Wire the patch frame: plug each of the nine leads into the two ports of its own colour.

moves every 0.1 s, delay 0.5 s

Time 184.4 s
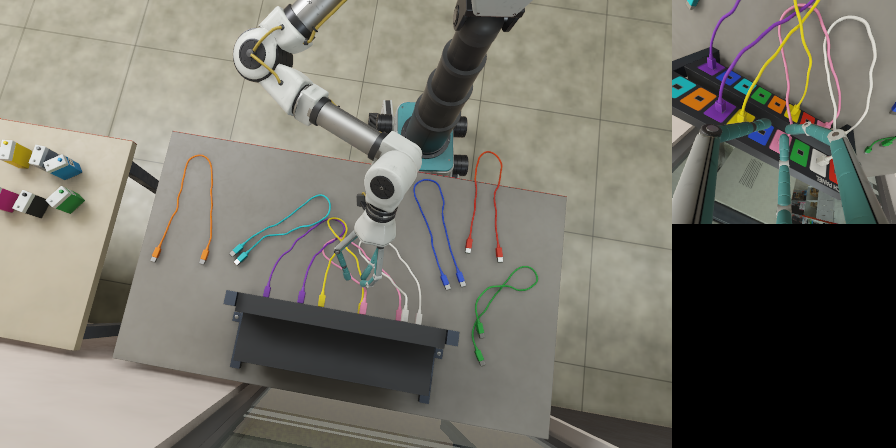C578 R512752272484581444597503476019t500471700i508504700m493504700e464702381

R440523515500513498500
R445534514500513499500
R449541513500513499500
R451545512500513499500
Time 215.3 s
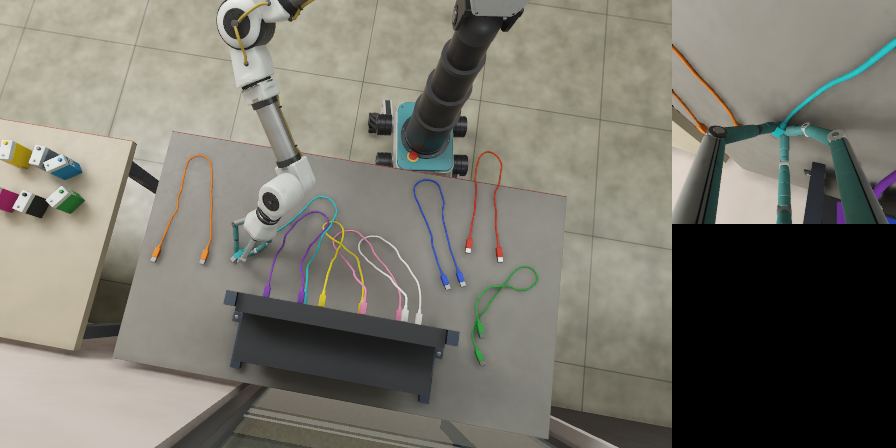C578 R438800290454581463566503425007t500481699i505503698m496503697e458703399

R522453491500482500500
R526453489500479500500
R528454488500477500500
R529455487500476499500
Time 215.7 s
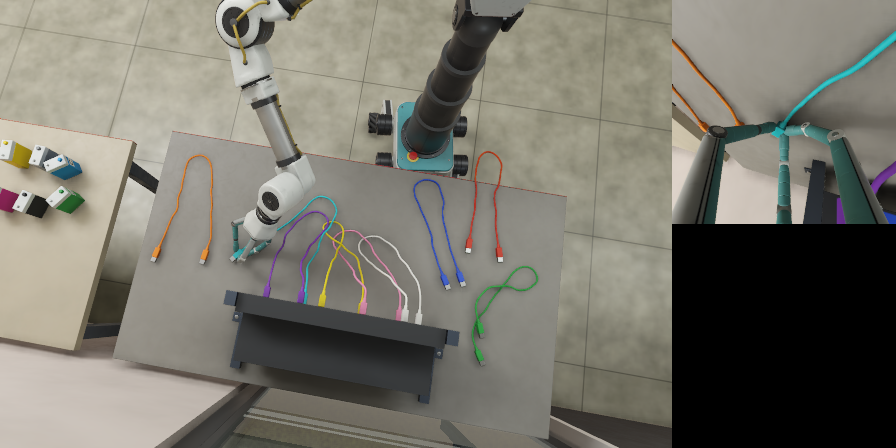C578 R438797289454581463566503425007t500481699i505502698m496503697e456700400

R529455488500476499500
R529455487500476499500
R528456488500477499500
R526458486500478499500
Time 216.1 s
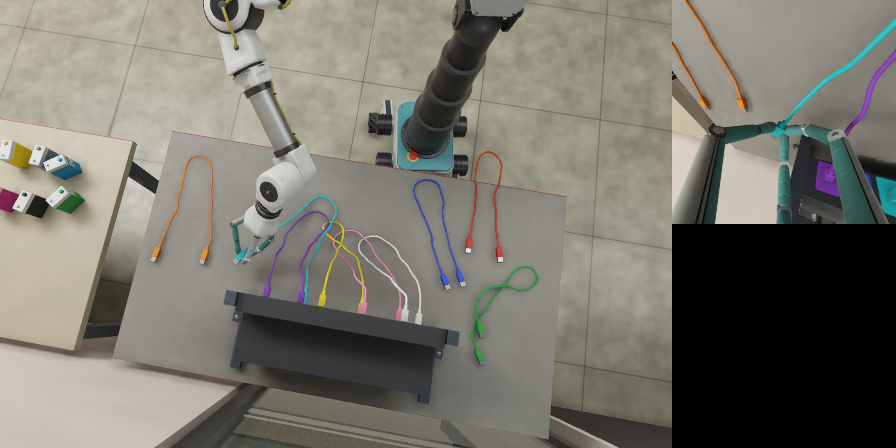C578 R445782286462581455579503439007t500481699i505502698m496503697e452691403

R520467483500482499500
R513477481500487500500
R507487485
hold
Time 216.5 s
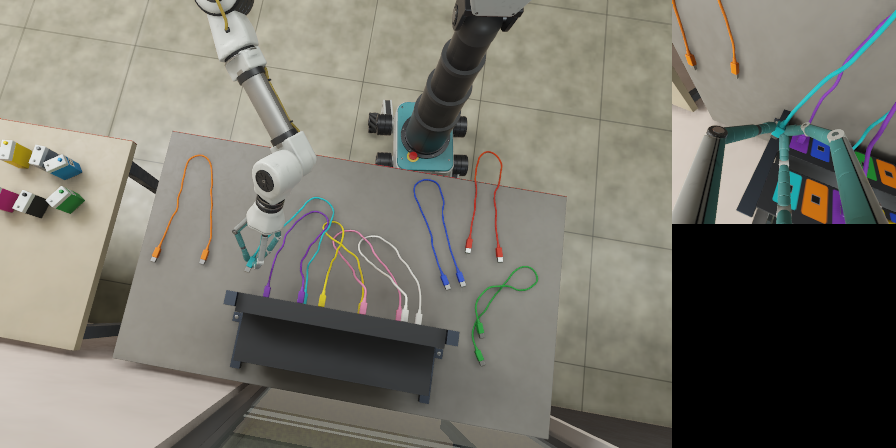C578 R455768281476581447592502462007t500481699i505502698m496503697e449684405

R502497498500499500500
hold
hold
hold
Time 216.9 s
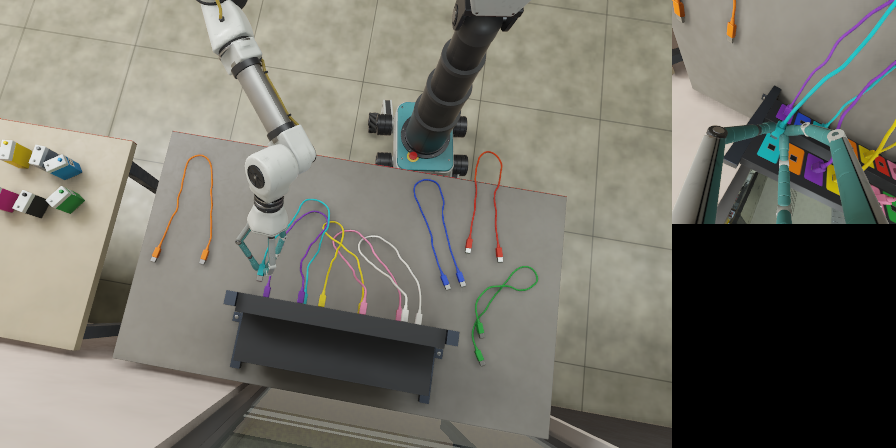C578 R461758275487581443598502480007t500481699i505502698m496503697e449682403

hold
hold
R502499502
hold
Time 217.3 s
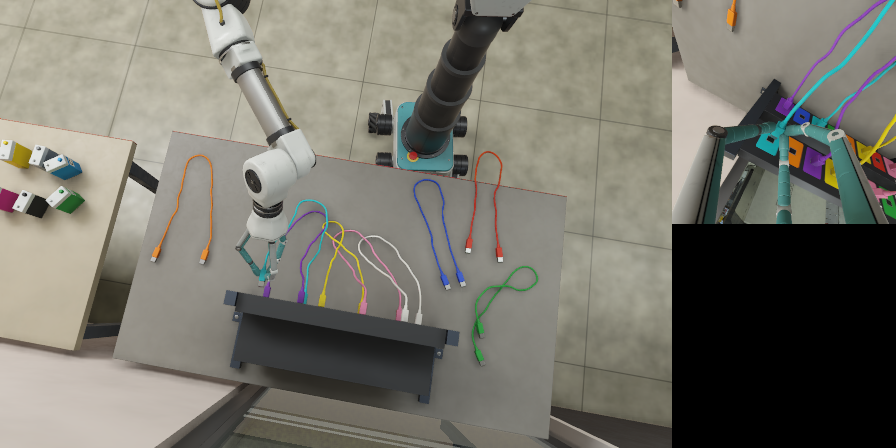C578 R462758273488581443598502482007t500481699i505502698m496503697e449682403

hold
R501499501
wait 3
R500498496501501499500
R500498490502502499500
R499497487502502498500
R500498487
R500498490
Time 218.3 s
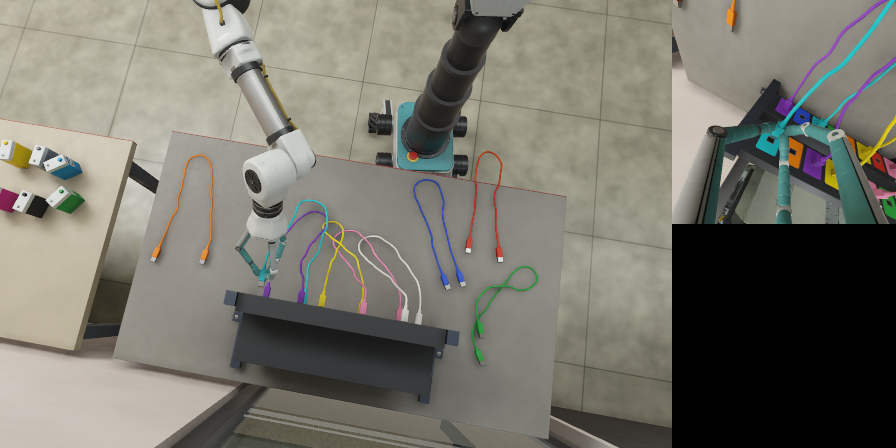C578 R462758273488581443598502482007t500481699i505502698m496503697e449682403

R500498492
R500498492
R500498491
hold
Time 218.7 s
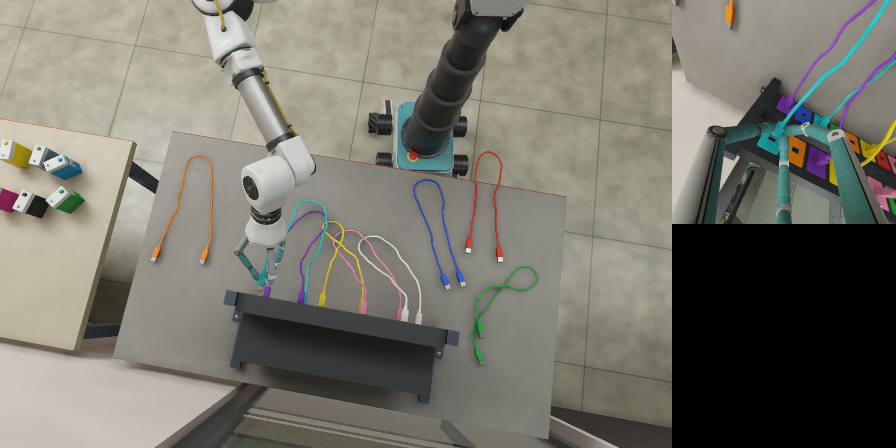C578 R461758270489583445598500480007t500481699i505502698m496503697e451684399

hold
hold
hold
R501499496500500503500
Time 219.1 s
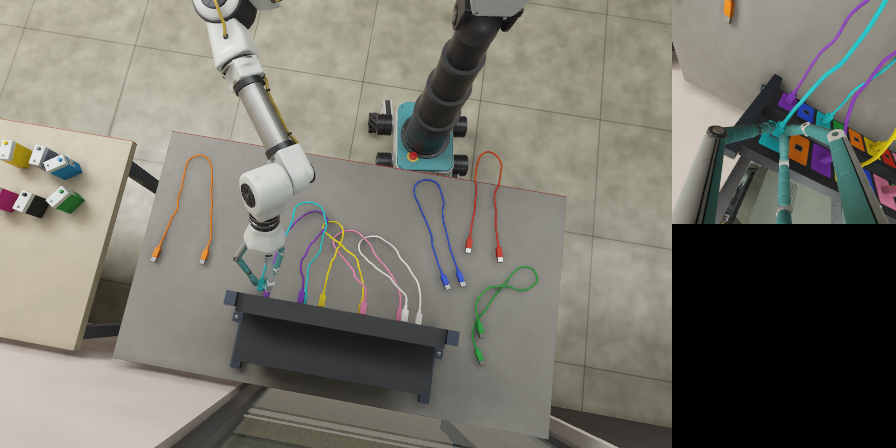C578 R461758267489583445598500480007t500480699i506502698m497502697e452685396

R502499495500500505500
R501498495500500501500
R500498497499500496500
hold
R500497498499499499500
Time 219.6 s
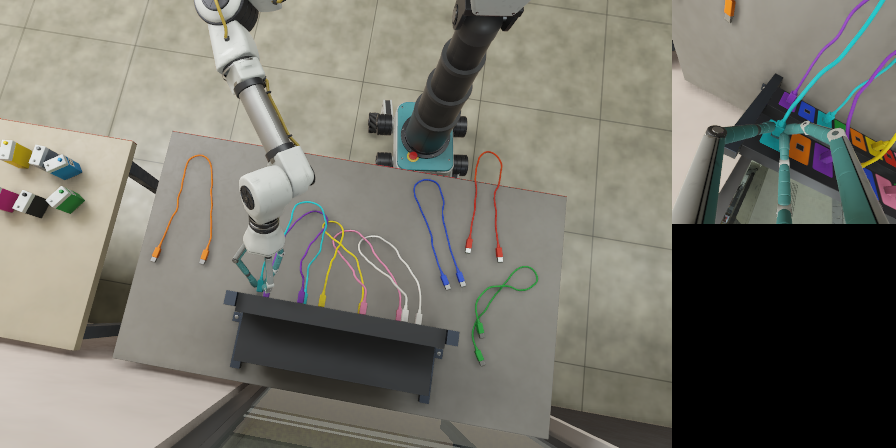C578 R461758267489583445598500480008t500480699i507501698m498502696e452686396

hold
hold
hold
Rt500491500i505503500m492505502
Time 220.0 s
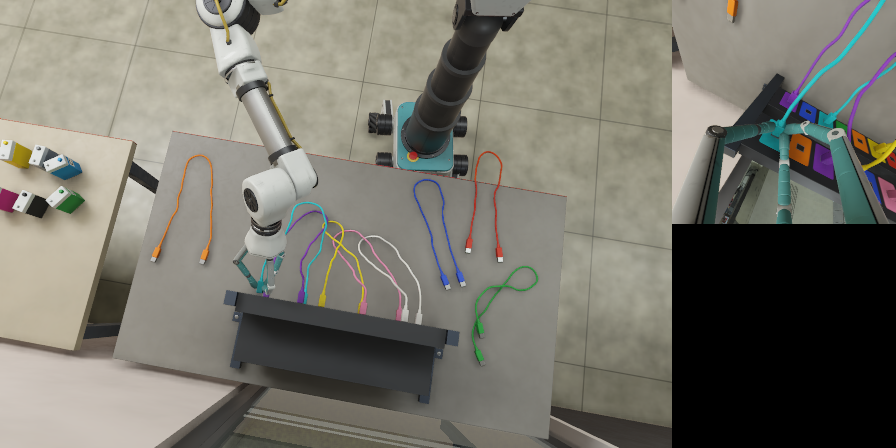C578 R461758266488583446598500479008t500480699i507501698m498502696e452686395

Rt500489500i509505500m487508503
Rt500489500m486508504
R501499501t500493500i504503500m493504502
Rt500499500i498500500m494502502
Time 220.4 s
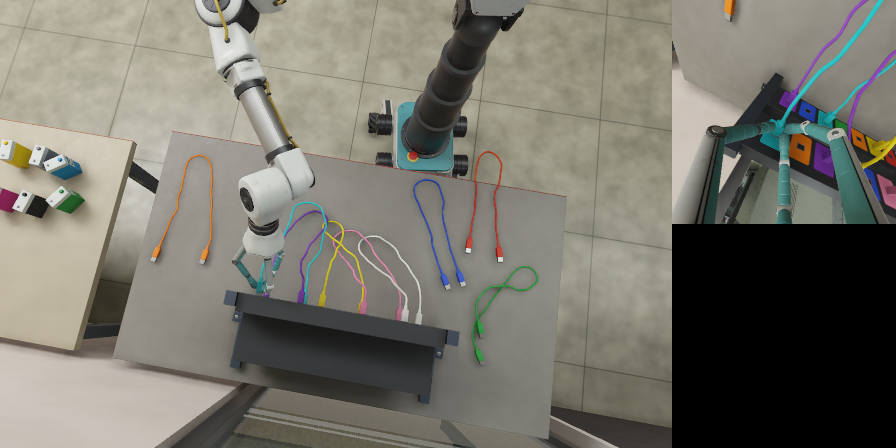C578 R461758266489583446598500480008t500480699i507501698m498502696e452686395

Rt500503500i496498500m496500502
Ri496498500m498499502
Rm500497501
Rm502496500
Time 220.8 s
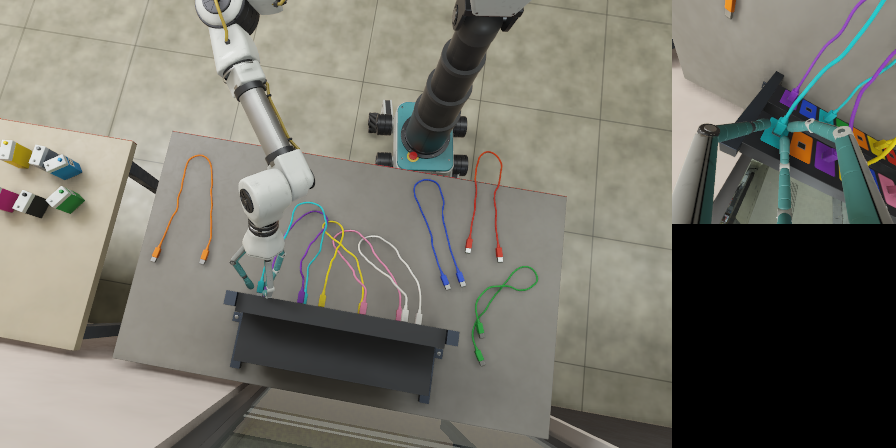C578 R460758265489583445598500480028t500468699i516505698m491507698e452686395

Rm503496498
Rm503498497
Rm502500497
Rm500502499
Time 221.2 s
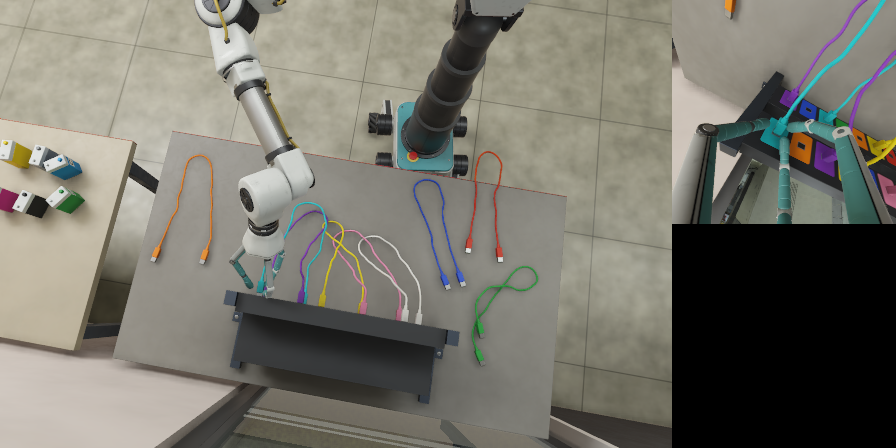C578 R461758265489583445598500480024t500470699i512504698m490507700e452686395

Rm498502501
R501499504
R502501510498499500500m499501501
R502503516
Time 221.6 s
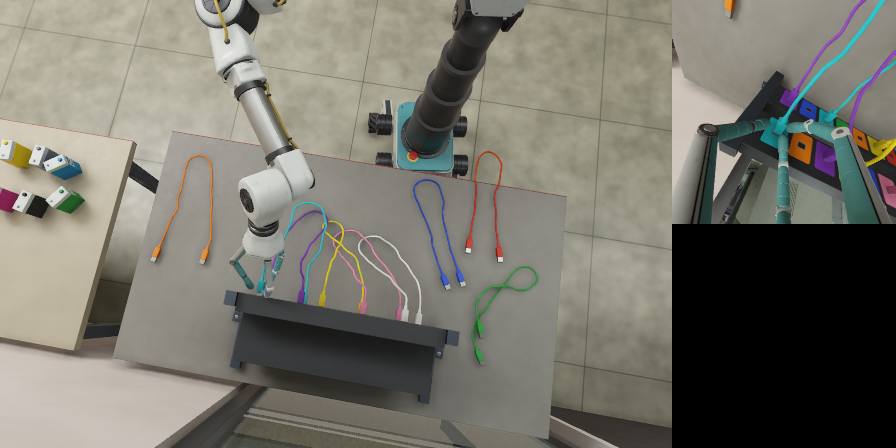C578 R461758265489583445598500480020t500470699i511504698m494504696e452686395

R502504520497498501500
R501503517
R502501511
R501499505499499500500
Rm502499500
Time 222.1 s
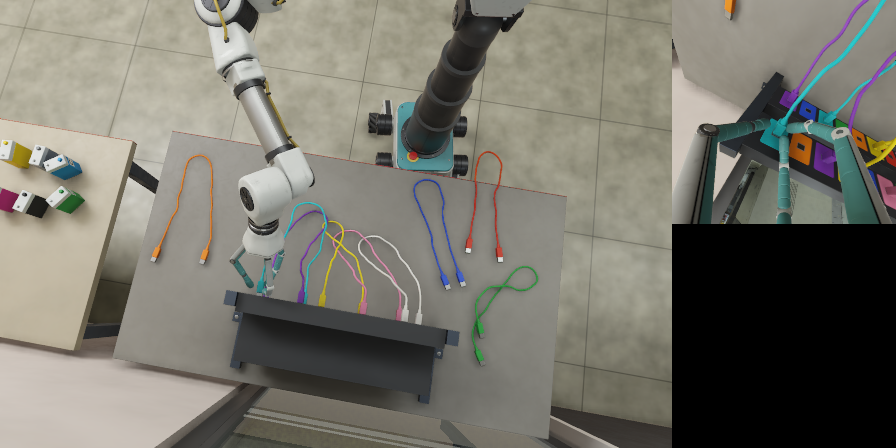C578 R461758267489582444598500481022t500470699i511504698m492505698e451685397

hold
hold
Rt500509501i489496498m511492496
Rt500508502m513490495
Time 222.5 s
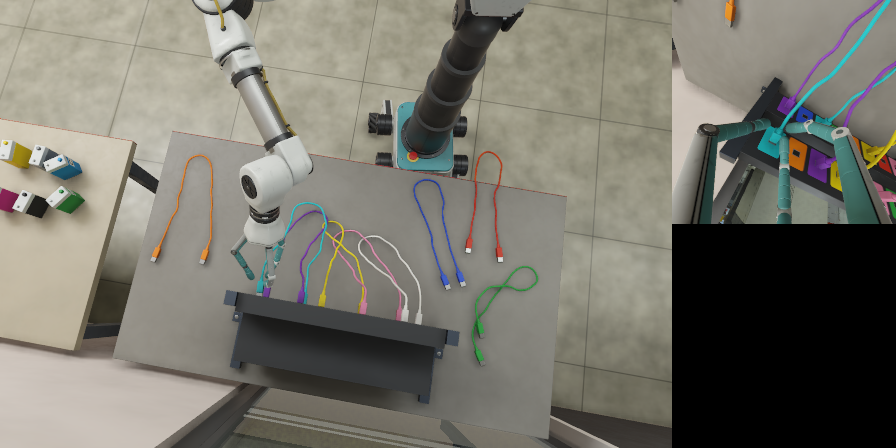C578 R461759271489581442598501482023t500470699i511504698m491506698e450683401

Rt500509501m514489494
R501499502t500511499m510494496
Rt500513499i495500499m506497498
Rt500513498m504498499
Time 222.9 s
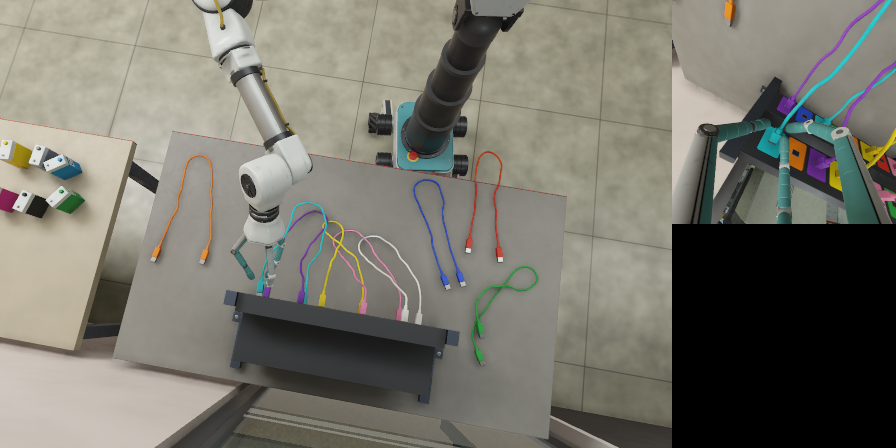C578 R461759271490581442599500483017t500473699i508503697m493505698e450683402

Rt500515497m503497499
Rm503496498
Rm503494497
Rm507488495
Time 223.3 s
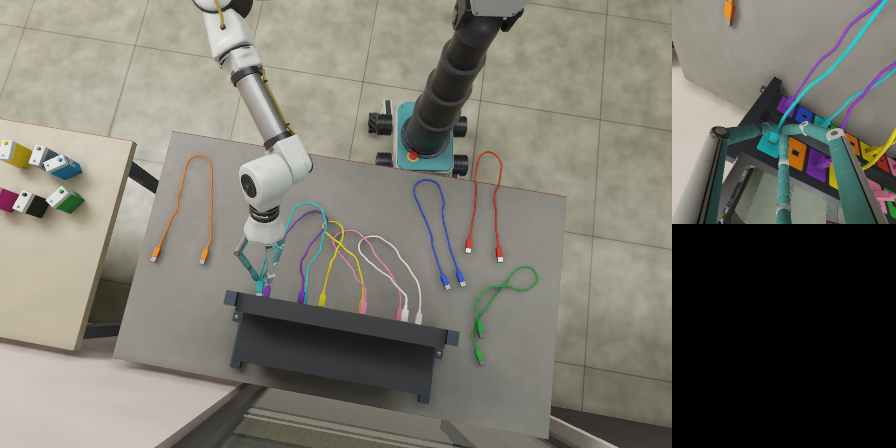C578 R461759271490581442598500483005t500483701i506500697m497503698e450683402

Rm509483493
Rm509480492
Rt500511496m509480492
Rm509480492
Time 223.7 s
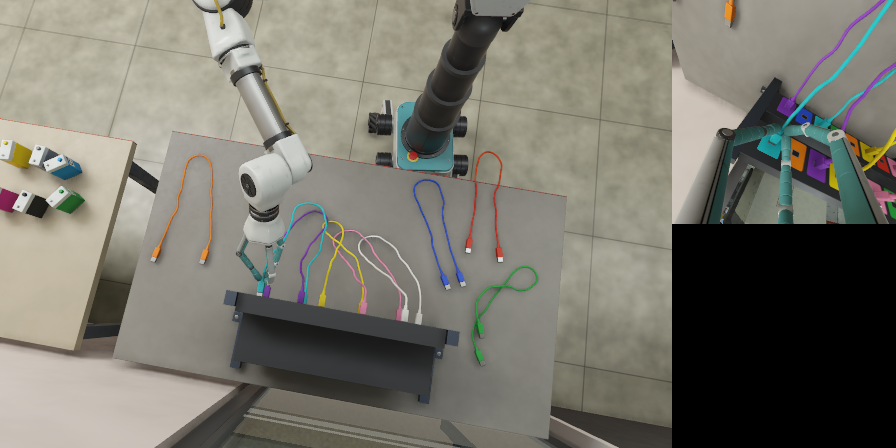C578 R461759271490581442598500483005t500488701i505503698m496507698e450683402

R501498499
R501498497
R501498494
R500498491
R499497486
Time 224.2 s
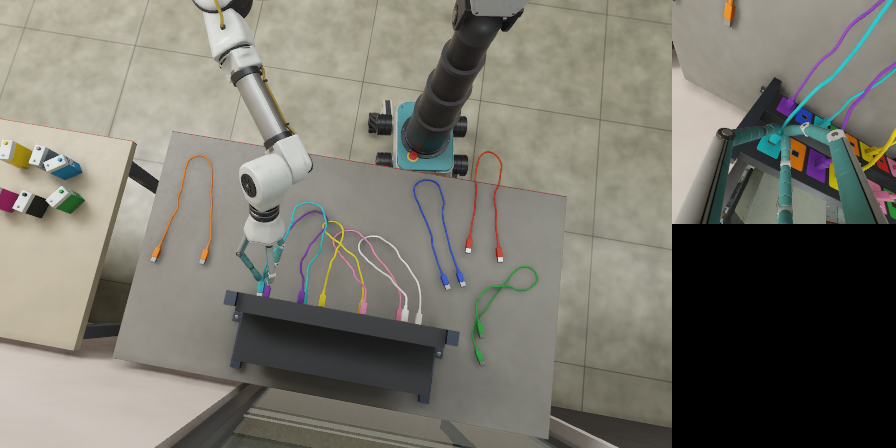C578 R461759271490581442599500483004t500487701i505502698m496505698e450683402

R498497482m503494498
R498497480m504490498e505504486
Rm504486498
R501497484m505482497
R502497490m505482496
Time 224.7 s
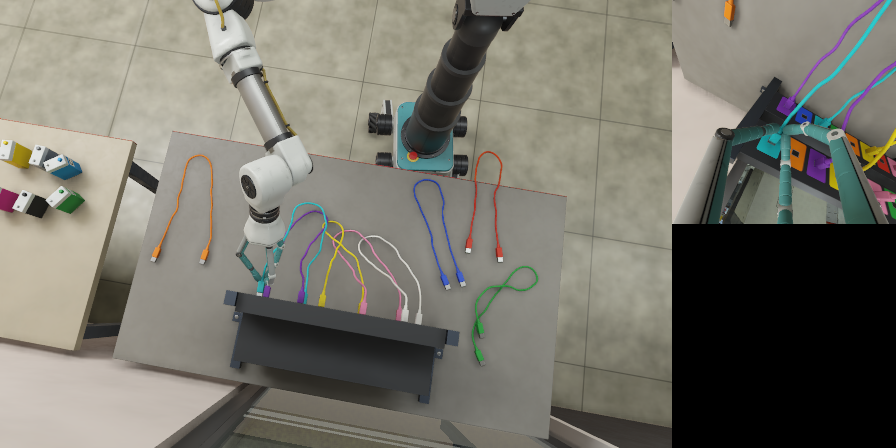C578 R461759271489581443598501483005t500486701i506501698m498504697e450684400

R502498494m506481495
R503499497
R503499497
R503499497
